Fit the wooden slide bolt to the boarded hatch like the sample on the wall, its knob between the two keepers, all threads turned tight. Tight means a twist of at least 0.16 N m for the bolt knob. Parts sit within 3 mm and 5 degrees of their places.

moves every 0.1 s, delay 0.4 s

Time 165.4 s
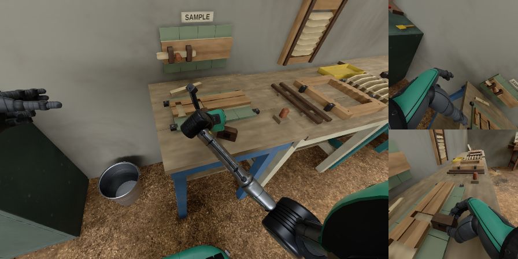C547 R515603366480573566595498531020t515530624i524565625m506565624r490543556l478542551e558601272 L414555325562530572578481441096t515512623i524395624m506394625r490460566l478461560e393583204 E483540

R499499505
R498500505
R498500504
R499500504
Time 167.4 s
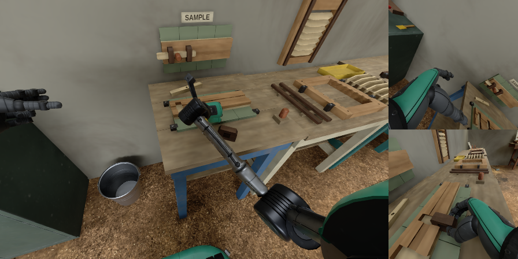C546 R512601377480574564595500531020t515530624i524565625m506565625r490543556l478542551e554596283 L414555325562530572578482441096t515512623i524395624m506394625r490460566l478461560e393583204 E483540

R497503512e501492510
R498503509e499495507
R498503508
hold
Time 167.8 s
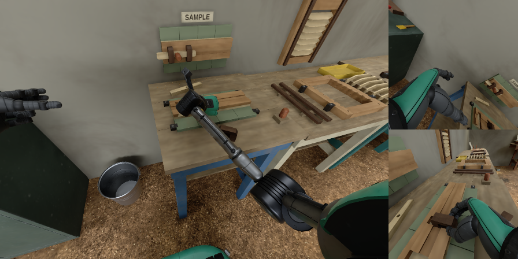C547 R510601385480575564595500531020t516530624i524565625m506565625r490543556l478542551e552591289 L414555325562530572578481441096t515512623i524395624m506394625r490460566l478461560e393583204 E483540

R499503503
hold
hold
R500502501t502513496i499493498m500494498
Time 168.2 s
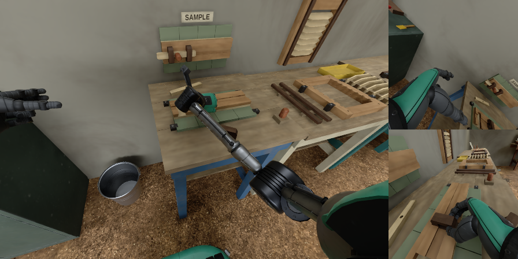C547 R509601388480575563595500531020t515530624i524565625m506565625r490543556l478542551e552590291 L414555325562530572578481441096t515512623i524395624m506394625r490460566l478461560e393583204 E483540

R500502500t501500500i500499500m500499500
R500502500t500499500i500501500m500501500
Rt500499500i500502500m500502500
Rt500499500i500502500m500502500
Rt500498500i500503500m500503500
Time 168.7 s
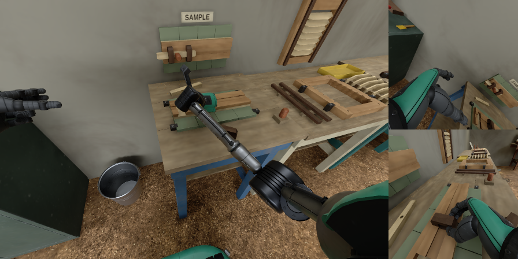C547 R509601388480575563595500531021t515529624i524565625m506565625r490543556l478542551e552590291 L414555325562530572578481441096t515512623i524395624m506394625r490460566l478461560e393583204 E483540

Rt500494500i500505500m500506500r500499504l500499503
Rm500507500r500499503
Rm500507500r500498507l501498506
Rr500499504l500499504
Rm500503501l500500503
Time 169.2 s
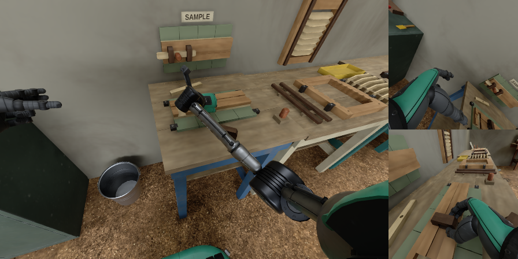C547 R509601388480575563595500531027t515526624i524568625m506568625r490543556l478542551e552590290 L414555325562530572578481441096t515512623i524395624m506394625r490460566l478461560e393583204 E483540

Rr500500502l500500502
Rm500501501
Rm500500501r500500502
R500498500t500496501i500505501m500505501r500500502l501500501
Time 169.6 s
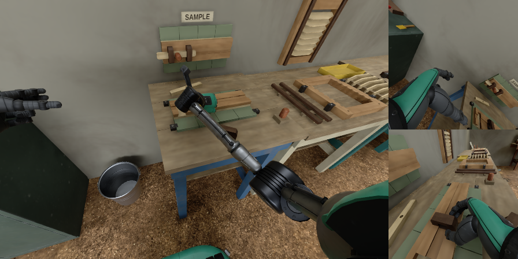C547 R509601388480575563595500531037t515521624i524572625m506575625r490541562l478540557e552590290 L414555325562530572578481441096t515512623i524395624m506394625r490460566l478461560e393583204 E483540

R500490500t500494500i500506500m500507500
R501481500t500495500m500505500
R504477497500497501500t500497500m500500499r500499501l500499501
R508478493500494500500m500497500
R516486487500491500500
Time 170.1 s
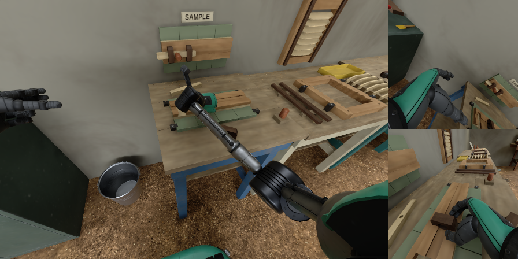C547 R509600387480575563595500531044t515518624i524576626m506579626r490541565l479540559e552590291 L414555325562530572578481441096t515512623i524395624m506394625r490460566l478461560e393583204 E483540

R522494482500487500500e539507485
R527498478500484500500
R529500476499482499500
R529501475499482499500
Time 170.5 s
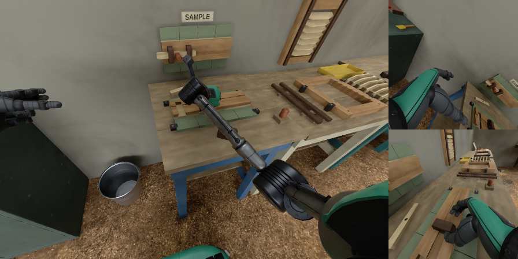C547 R513592384475575561592500538048t515515624i524578625m506579625r490540566l479539560e557590290 L414555325562530572578481441096t515512623i524395624m506394625r490460566l478461560e393583204 E483540

R528500475500482500500
R528500476500482500500
R528501476499482499500e551483467
R528501476499482499500
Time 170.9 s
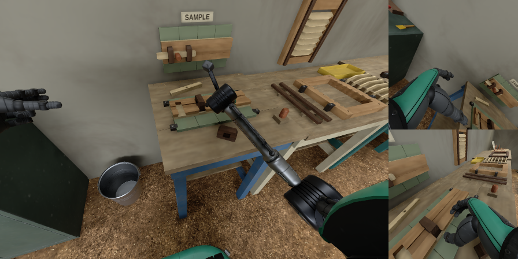C547 R524592374461576553580500560048t515515624i524578625m506578626r490540566l479539560e578592279 L414555325562530572578481441096t515512623i524395624m506394625r490460566l478461560e393583204 E483540

R528500476499482500500
R528500476499482500500
R527501476499482500500
R523503479499483500500
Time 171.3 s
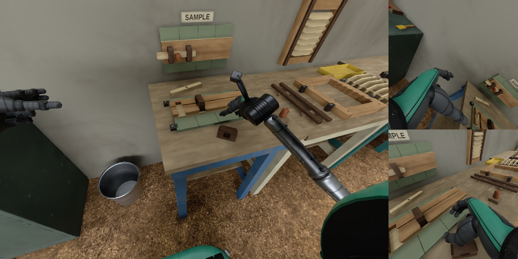C547 R535592363449576540561499579048t515515624i524578625m506578626r490540566l479539560e599586265 L414555325562530572578481441096t515512623i524395624m506394625r490460566l478461560e393583204 E483540

R518504483500486500500
R508508491500491500500
R499512497500496500500
R497509500
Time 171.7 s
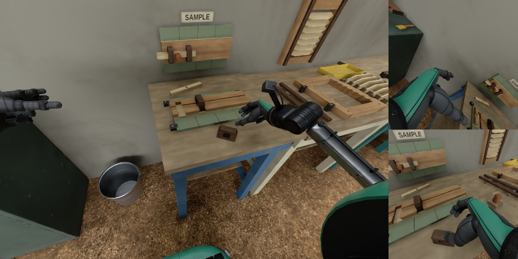C547 R546593353441577525539500592048t515515624i524578625m506578626r490540566l479539560e612577249 L414555325562530572578481441096t515512623i524395624m506394625r490460566l478461560e393583204 E483540

R498503500
hold
hold
hold
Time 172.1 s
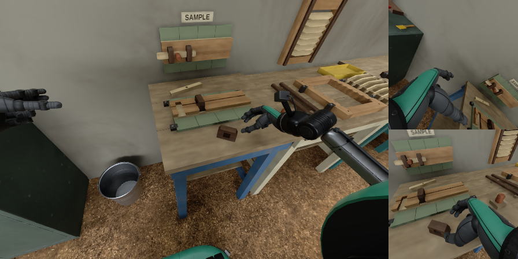C547 R548596350439576520531500595048t515515624i524578625m506578626r490540566l479539560e613575245 L414556325562530572578481441096t515512623i524395624m506394625r490460566l478461560e393583204 E483540

hold
R494509501t500501500m500499500
R488518501t500507499i499497500m500496499r500500499l500500499e498503505
R488520501t500502500i500498500m500497500r499500500l501500500e496505505
R491518501t500504500i500495500m500495500
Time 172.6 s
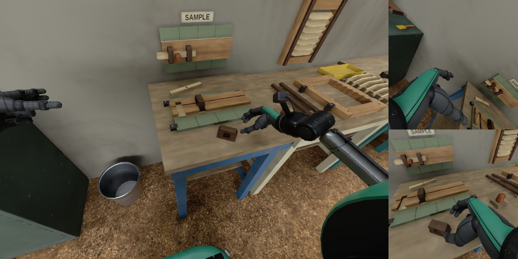C547 R547597351439576520531500595048t515515624i524578625m506578626r490540566l479539560e613576245 L414555325562530572578481441096t515512623i524395624m506394625r490460566l478461560e393583204 E483540

R493517501t500504500i500498500m500498500
R494514501t501515497i499493499m500493498r500501498l500501498
R497508501t500499500i499500500m500499500r501500500l500501500
Rt500506499i500495499m500495499r500500499l500500499
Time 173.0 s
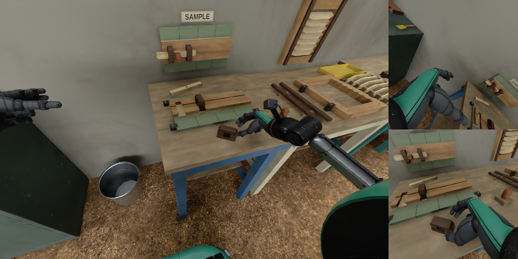C547 R543604351439577520531500595041t515519624i524576625m506575625r490540566l479539559e611578246 L414555325562530572578481441096t515512623i524395624m506394625r490460566l478461560e393583204 E483540

Rt499494502i501501501m500502501r500500501l500500501
Rt500499501i501499501m500499501r500500501
Rt500504501i500495501m500494501l500500501
Rt500511500i500488500m500489500
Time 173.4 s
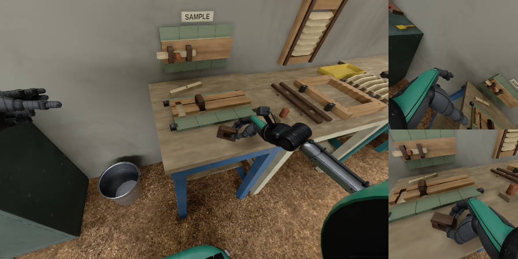C547 R541608351439576520531500595029t515526623i523571625m506569624r490540565l479539559e610580246 L414555325562530572578481441096t515512623i524395624m506394625r490460566l478461560e393583204 E483540

Rt500505499i499497499m500498499
Rt501513496i499495498m500495497r500500498l501500498
Rt502524491i498491496m499491495r500500497
Rt503527490i498487496m499487495l501500497
Rr500500497
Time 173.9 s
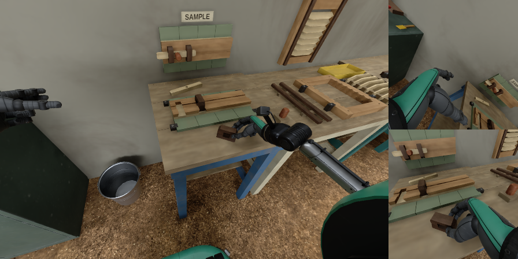C547 R541608351439576520531500595023t515527625i524566626m506566626r490540566l478539560e610580246 L414555325562530572578481441096t515512623i524395624m506394625r490460566l478461560e393583204 E483540

Ri499486496m500487495r500500497l501500498
Ri499486496r500500497l500500498
Rr500500497l500500498
R499498500500501499500
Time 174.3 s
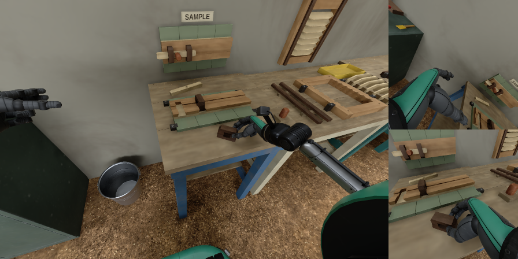C547 R541608351439576520531500595020t515530624i523566625m506566625r490540563l479539557e610580246 L414555325562530572578481441096t515512623i524395624m506394625r490460566l478461560e393583204 E483540

R497490500500502500500r500501497l500501498
R492483500500504500500
R484485500500509500500
R475492500500514500500r499501498l500501498
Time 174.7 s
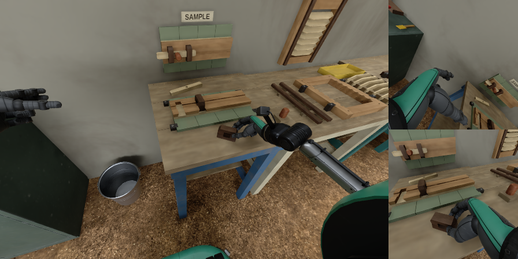C547 R541608351439577520531500595020t515530624i524566625m507565625r490540560l479539554e609580246 L414555325562530572578481441096t515512623i524395624m506394625r490460566l478461560e393583204 E483540

R471496501501517500500
R469497502502518500500
R468498501502518500500r500502499l500501499
R468498501501517500500e456522517
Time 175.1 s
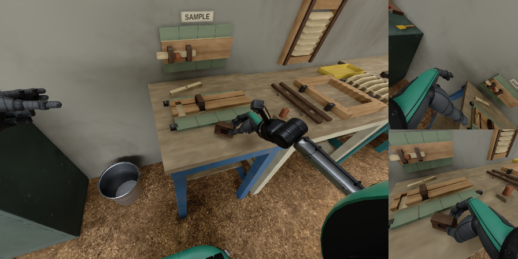C547 R535603352442577528543500590020t515530624i524566625m507565625r490541557l479541552e603586249 L414555325562530572578481441096t515512623i524395624m506394625r490460566l478461560e393583204 E483540

R469498501501517501500e455518518
R469498502501518501500e453515517
R468499501501518500500
R468497501502517500500
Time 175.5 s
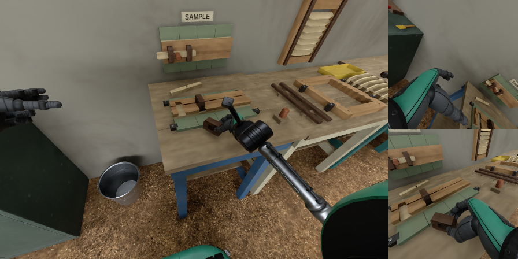C547 R520601353453576545567498574020t515530624i524566625m507565625r490543556l478542551e585598256 L414555325562530572578482441096t515512623i524395624m506394625r490460566l478461560e393583204 E483540

R468498501501517500500
R469499502501517500500
R471499503501516500500
R475500504501513500500
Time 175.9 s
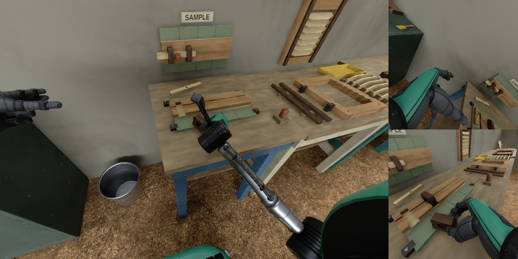C547 R509601354464574556582498557020t515530624i524566625m507565625r490543556l478542551e565603262 L414556325562530572578481441096t515512623i524395624m506394625r490460566l478461560e393583204 E483540

R482503506501508500500
R489505508500504500500
R496504506500502500500
R499501503
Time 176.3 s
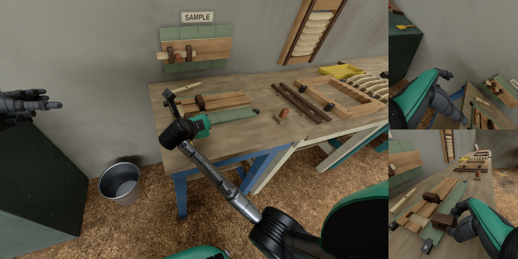C547 R497600355478574564593497536020t515530624i524566625m507565625r490543556l478542551e545602268 L414556325562530572578481441096t515512623i524395624m506394625r490460566l478461560e393583204 E483540

Re503500503
hold
hold
hold
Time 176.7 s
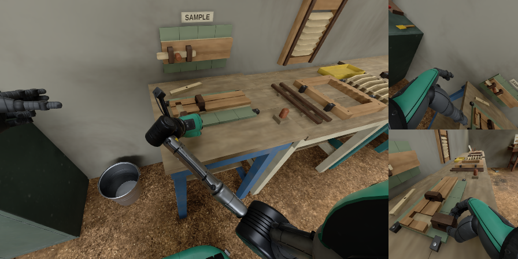C547 R494602358481573565595497532020t515530624i524566625m507565625r490543556l478542551e541601269 L414556325562530572578481441096t515512623i524395624m506394625r490460566l478461560e393583204 E483540

R500499500500500501500
R500499501
R499499503501500502500
R499498504502501502500
R498498504
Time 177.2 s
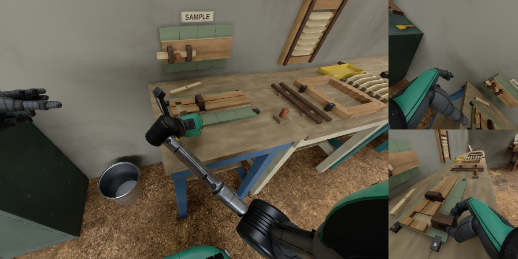C547 R494602358480573565595497532020t515530624i524566625m507565625r490543556l478542551e542601270 L414555325562530572578481441096t515512623i524395624m506394625r490460566l478461560e393583204 E483540

R498498504
R499499505500500501500
R499500505
R499500504
